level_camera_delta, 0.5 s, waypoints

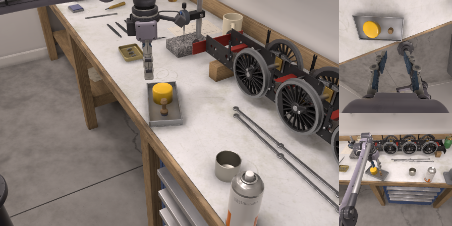R -64 471 811, 0 100 0, 10 0 -99, 45. Camera 654, -1 61 79, 100 2 0

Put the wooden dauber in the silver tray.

R488492493500499500500
